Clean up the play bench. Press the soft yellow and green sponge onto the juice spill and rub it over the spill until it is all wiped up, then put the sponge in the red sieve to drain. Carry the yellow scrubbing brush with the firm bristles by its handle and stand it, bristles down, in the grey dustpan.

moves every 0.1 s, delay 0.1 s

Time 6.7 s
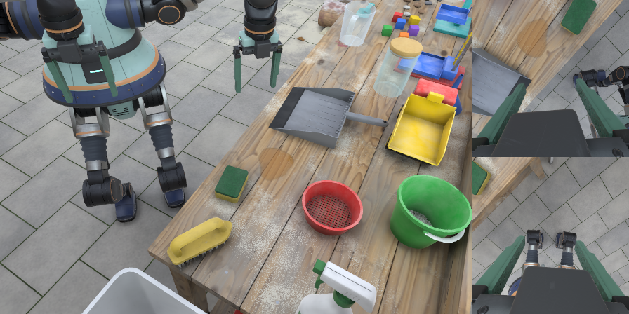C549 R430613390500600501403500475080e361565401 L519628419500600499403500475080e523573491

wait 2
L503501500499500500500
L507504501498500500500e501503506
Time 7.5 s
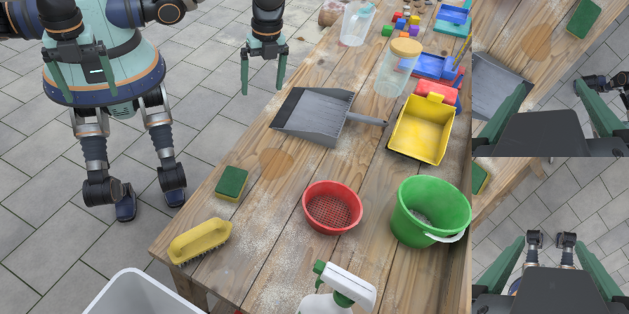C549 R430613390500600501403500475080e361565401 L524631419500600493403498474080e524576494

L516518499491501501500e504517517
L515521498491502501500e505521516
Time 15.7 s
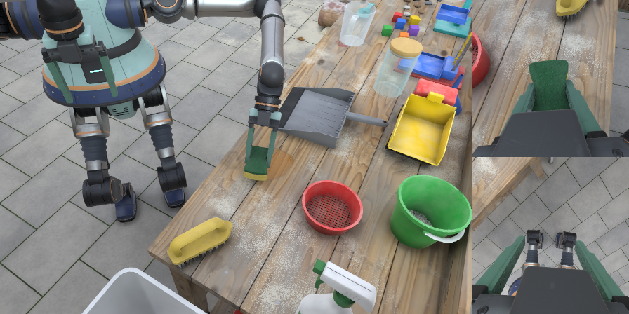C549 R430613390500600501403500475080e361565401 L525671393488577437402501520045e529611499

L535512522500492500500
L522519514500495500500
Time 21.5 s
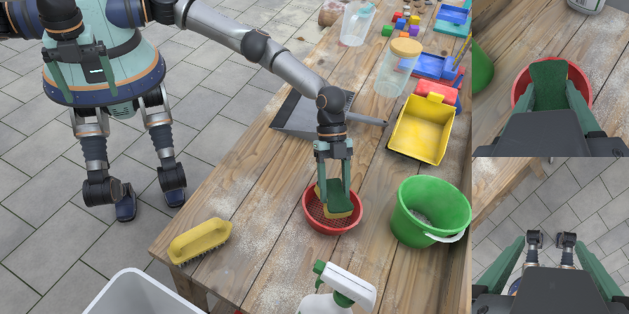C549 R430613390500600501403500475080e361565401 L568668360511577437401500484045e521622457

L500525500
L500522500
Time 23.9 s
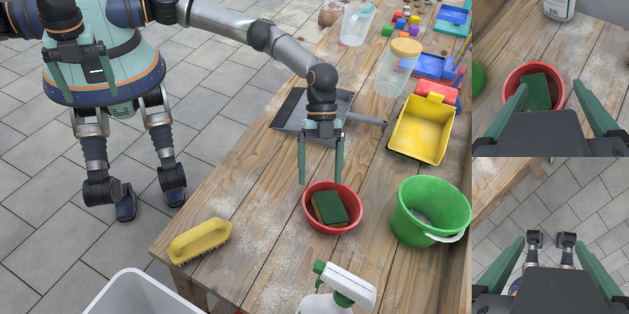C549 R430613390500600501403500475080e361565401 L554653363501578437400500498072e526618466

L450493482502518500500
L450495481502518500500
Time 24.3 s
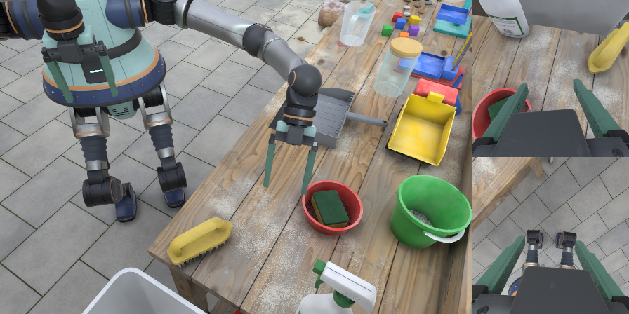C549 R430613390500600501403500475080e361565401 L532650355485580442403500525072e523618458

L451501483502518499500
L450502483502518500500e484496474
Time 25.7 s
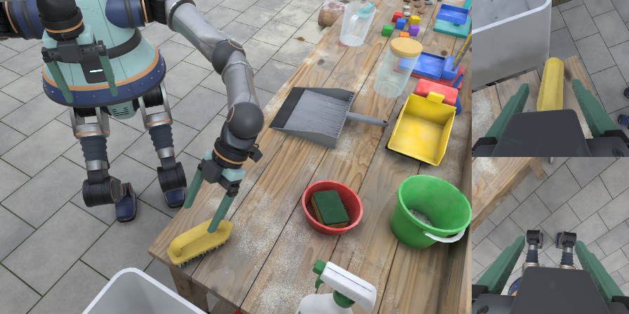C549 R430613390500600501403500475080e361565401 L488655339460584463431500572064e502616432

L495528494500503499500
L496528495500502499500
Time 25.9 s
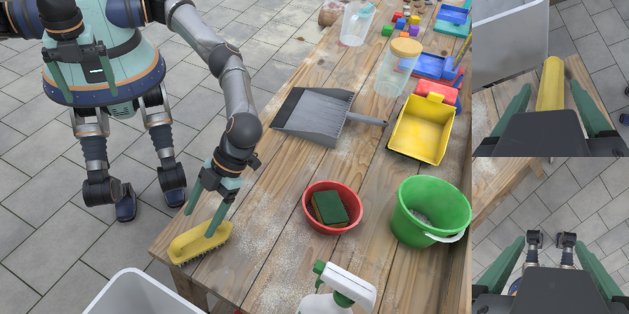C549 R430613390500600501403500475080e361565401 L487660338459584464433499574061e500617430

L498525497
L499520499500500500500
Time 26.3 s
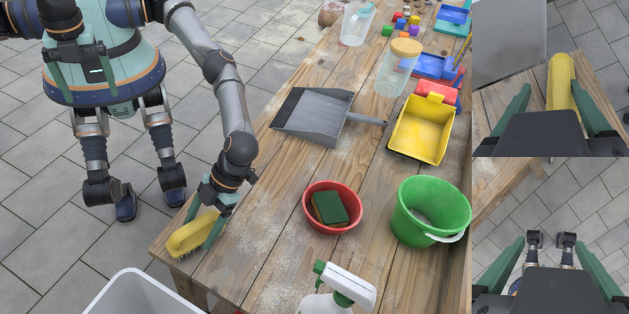C549 R430613390500600501403500475080e361565401 L485670337459584464434499575061e496621428

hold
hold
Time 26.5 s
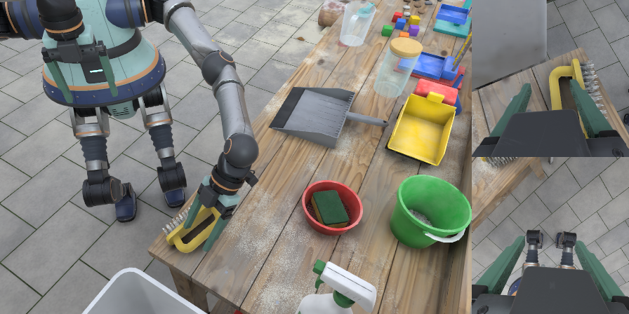C549 R430613390500600501403500475080e361565401 L485670337459584464434500575061e496621428

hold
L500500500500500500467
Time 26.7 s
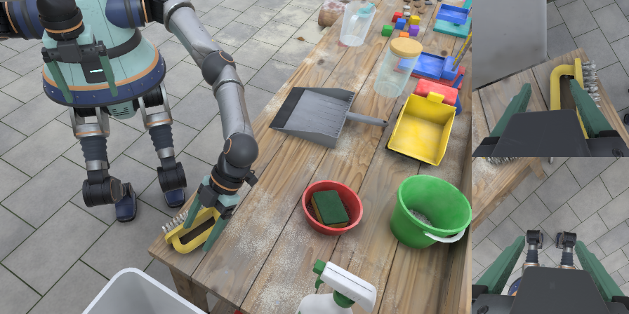C549 R430613390500600501403500475080e361565401 L485670337459584464434500575061e496621428

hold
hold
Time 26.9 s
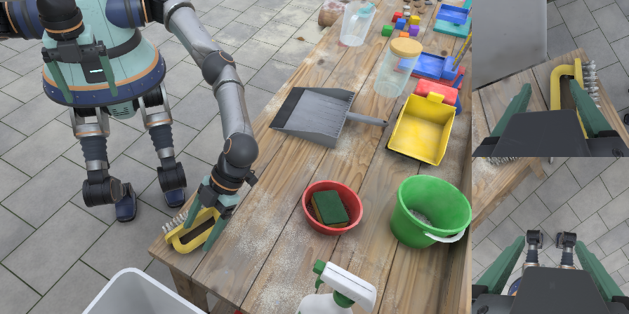C549 R430613390500600501403500475080e361565401 L485670337459584464434500575056e496621428

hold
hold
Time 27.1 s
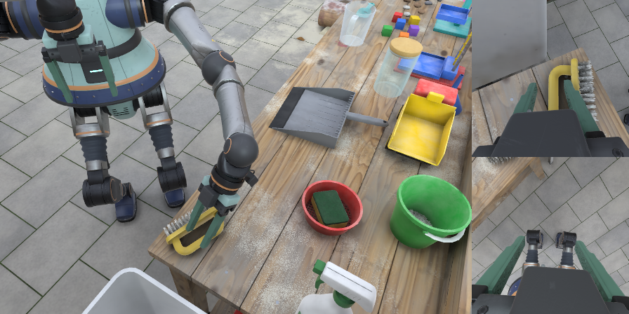C549 R430613390500600501403500475080e361565401 L485670337459584464434500575038e496621428

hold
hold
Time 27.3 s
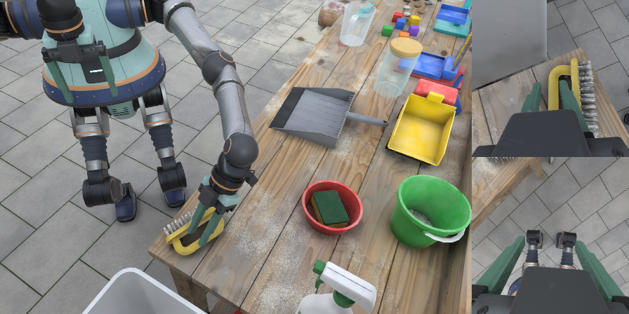C549 R430613390500600501403500475080e361565401 L485670337459584464434500575028e496621428

L502503503500500502500
L505507507501500504500
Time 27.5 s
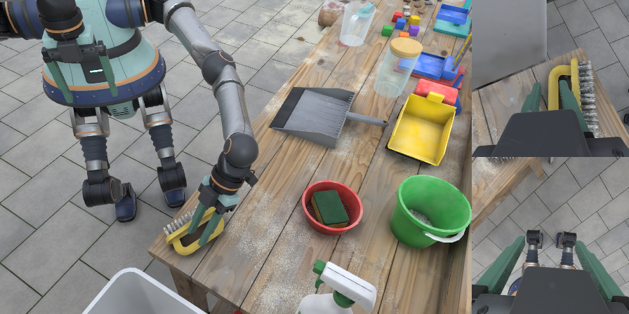C549 R430613390500600501403500475080e361565401 L485670337459584464434500575028e496621428

L507513510502500506500
L506517510502500507500
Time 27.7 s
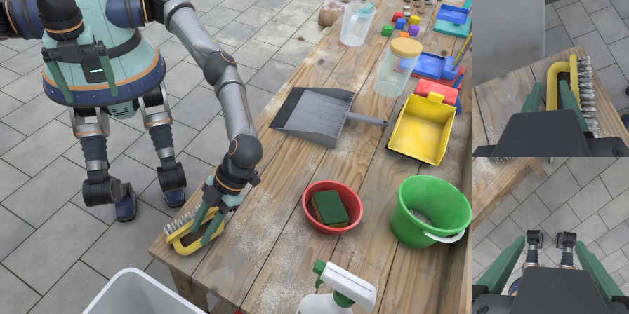C549 R430613390500600501403500475080e361565401 L486672338457583465434497575028e497622429

L503519507
L499517504
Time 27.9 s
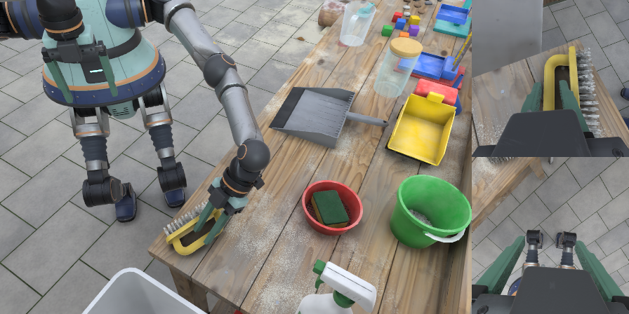C549 R430613390500600501403500475080e361565401 L488676341452581466434492575028e497624429

L498516503
L500517503
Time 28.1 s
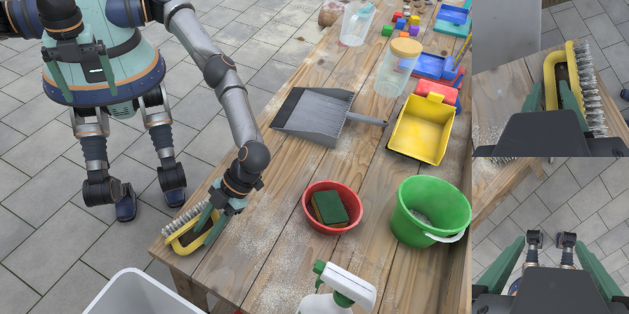C549 R430612391500600501403501475080e361565401 L488677341451580465434492575028e496625430

L500518503
L500518503501500499500
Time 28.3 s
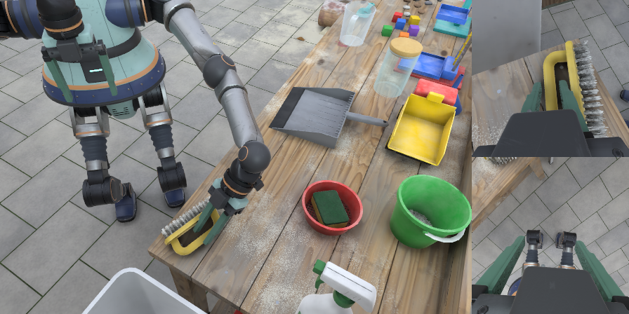C549 R430612391500600501403500475080e361565401 L487677341451580465434492575028e496625430

hold
hold
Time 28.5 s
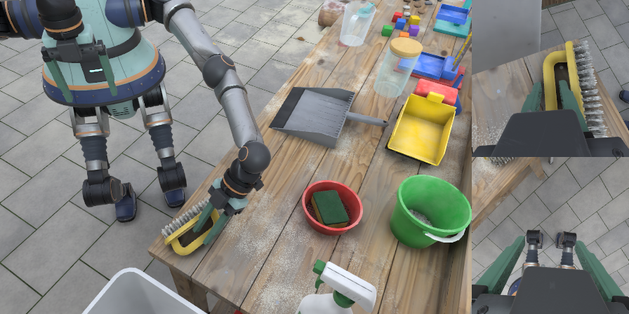C549 R430612391500600501403500475080e361565401 L487677341450580465434491574028e496625430

L501508502
L501500502
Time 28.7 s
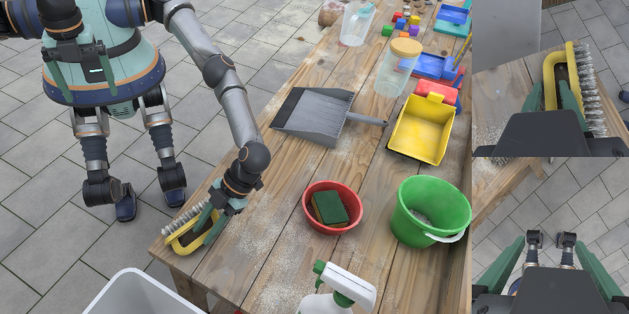C549 R430612391500600501403500475080e361565401 L487677341450580466434491574028e496625430

L503496499
L503495497
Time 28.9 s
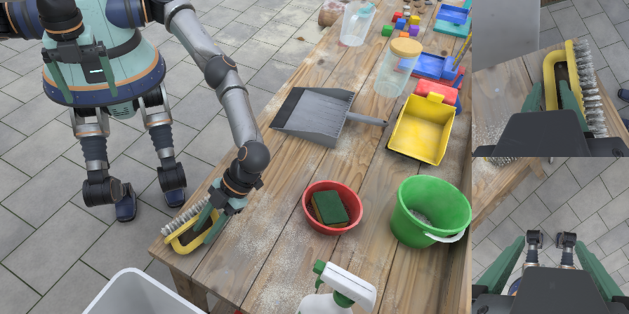C549 R430613390500600501403500475080e361565401 L487677342451581467434491574028e497625430

hold
L501499498
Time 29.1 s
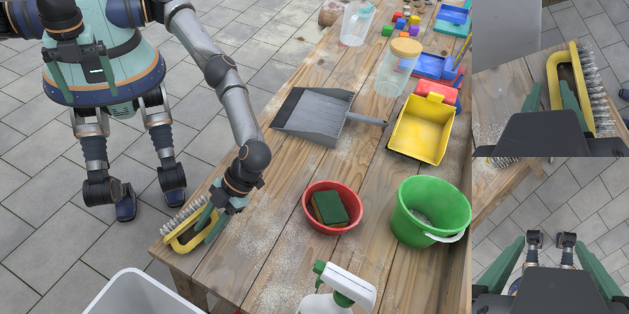C549 R430612390500600501403500475080e361565401 L488676341451581466434491574028e497625430

hold
hold
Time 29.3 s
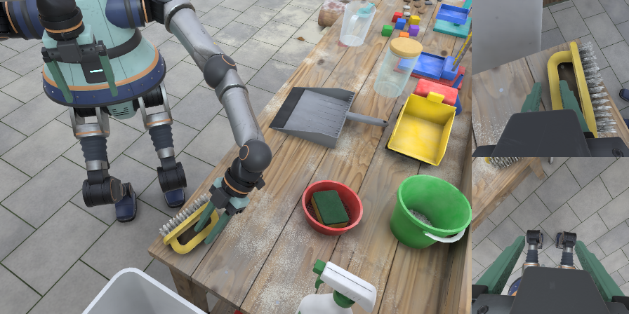C549 R430612390500600501403500475080e361565401 L488676341451581466434492575028e497624430

hold
L499503501501499501500
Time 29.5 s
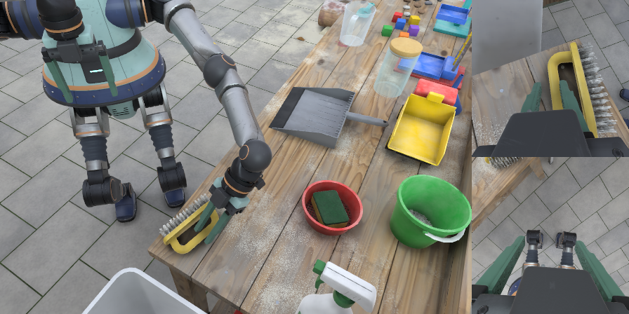C549 R430612390500600501403500475080e361565401 L488676341451580466434492575028e496624430

L498505503
L498505503501499501500
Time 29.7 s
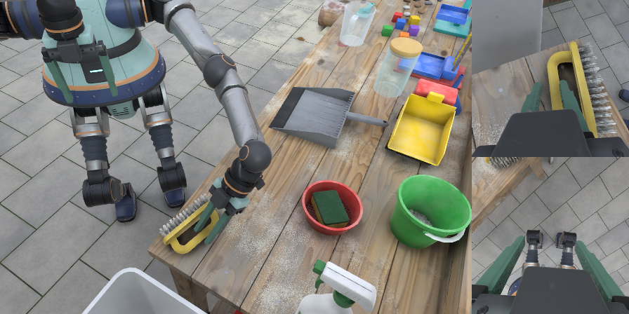C549 R430612390500600501403500475080e361565401 L488677341451580466433491574028e496624430

L499504502502499502500
L499505502502499502500
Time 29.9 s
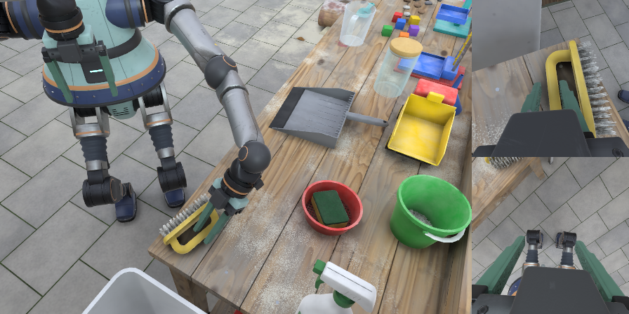C549 R430613390500600501403500475080e361565401 L488678342451580466433490573028e497625430

L498505502501499502500
L499505502501498502500
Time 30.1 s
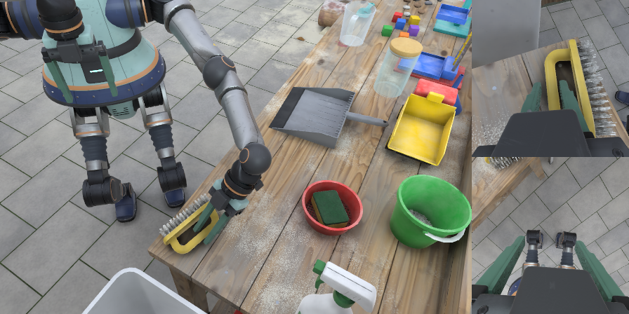C549 R430613390500600501403500475080e361565401 L487679342450580467433488573028e496625430

L499505502501498502500
L499506501501499502500
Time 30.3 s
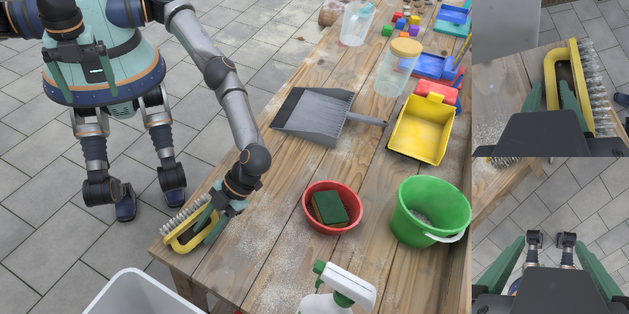C549 R430613390500600501403500475080e361565401 L487680343449579467432486572028e496626430

L500505501501499502500
hold
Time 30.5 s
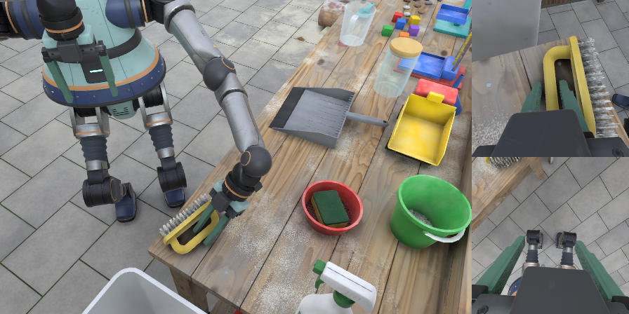C549 R430613390500600501403500475080e361565401 L487681343448579467432485571028e496627430

hold
hold
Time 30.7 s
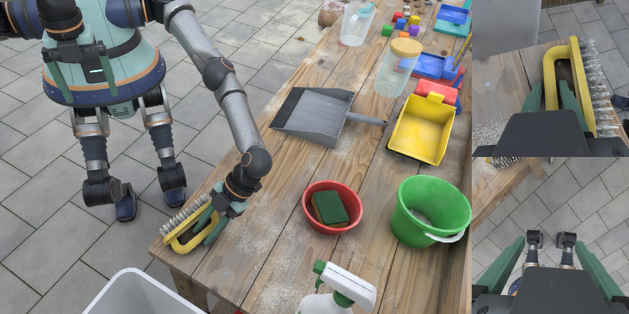C549 R430613390500600501403500475080e361565401 L487681343448579467431484571028e496627430

L500500500501500500472
hold
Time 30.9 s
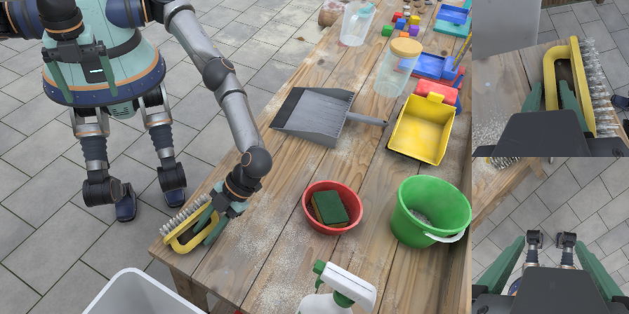C549 R430613390500600501403500475080e361565401 L487681343448579467431483571028e496627430

hold
hold
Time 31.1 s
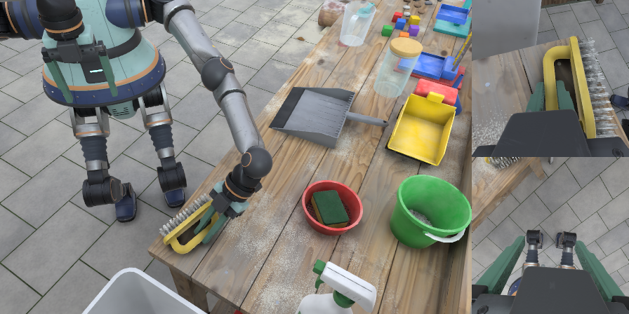C549 R430613390500600501403500475080e361565401 L487681343447579468431483571018e495626429

hold
hold
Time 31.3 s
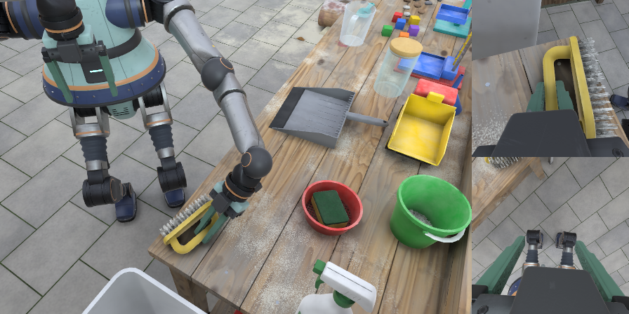C549 R430613390500600501403500475080e361565401 L487681343447579468431483571017e495626429

L500499500
L501496500
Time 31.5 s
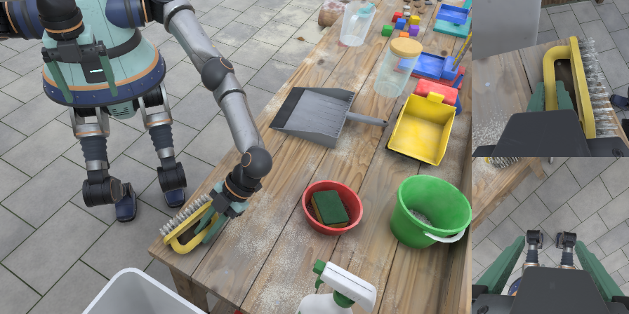C549 R430613390500600501403500475080e361565401 L487681343448579468431483571017e495626429

L501490501
L502483503e513497510
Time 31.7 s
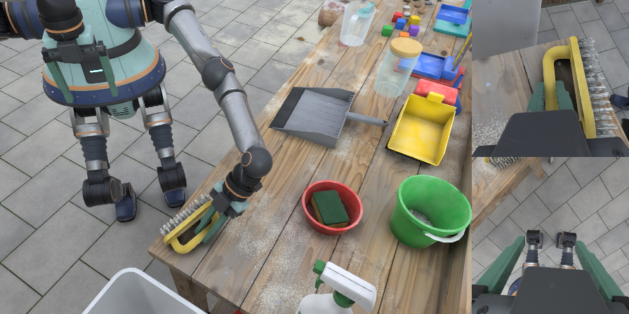C549 R430613390500600501403500475080e361565401 L487680343448579468431483571017e495626429

L503481505e515496511
L504484506
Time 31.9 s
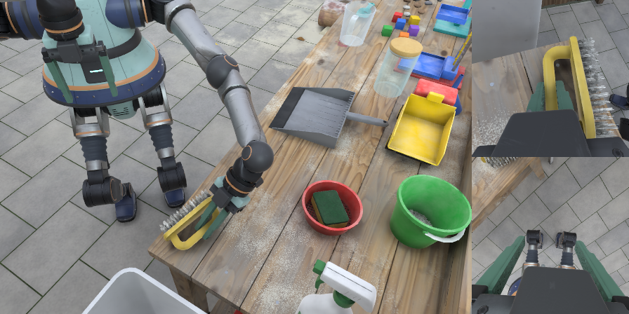C549 R430613390500600501403500475080e361565401 L488676344448579468431484570017e498626431

L503490505
L502495503
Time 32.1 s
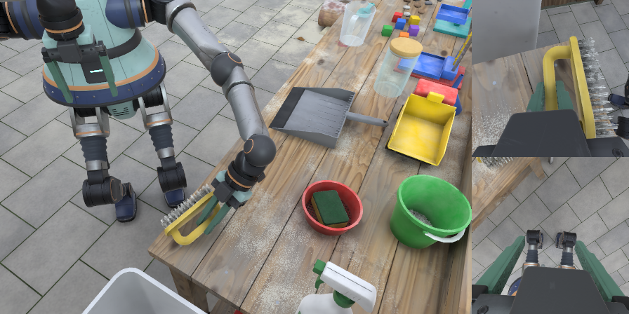C549 R430613390500600501403500475080e361565401 L489673345448579468431483571017e501625433

hold
hold
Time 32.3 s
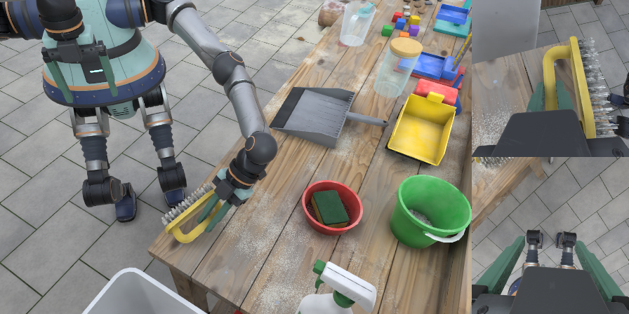C549 R430613390500600501403500475080e361565401 L489673346448579468431483571017e502625434

L504497504498499498500
L509494510496498495500
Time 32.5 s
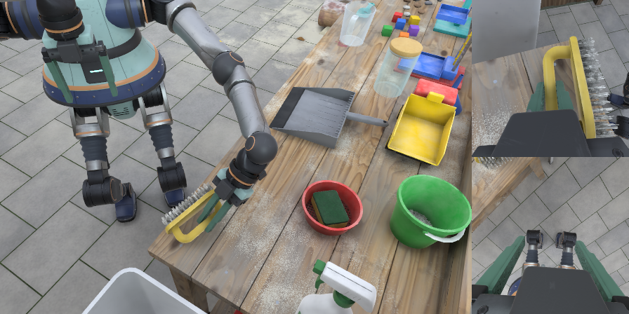C549 R430613390500600501403500475080e361565401 L489672346448579467431484571017e502625434

L516490518494497493500
L520486524493495491500
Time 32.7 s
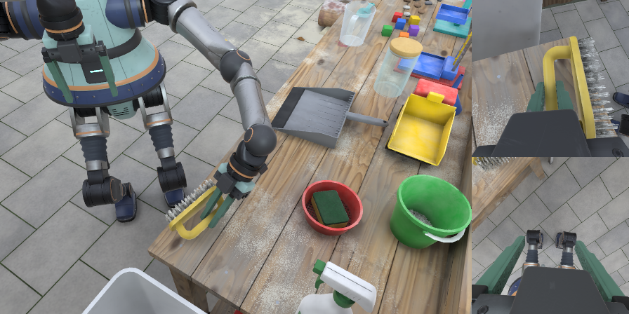C549 R430613390500600501403500475080e361565401 L492671348453580463429490570017e507627439

L524483529491495489500
L525481531490495487500
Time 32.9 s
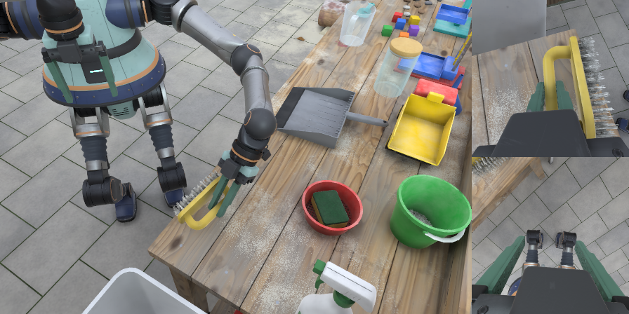C549 R430613390500600501403500475080e361565401 L497668354461581457425500567017e514628448

L526479533489494487500
L526479533489495488500
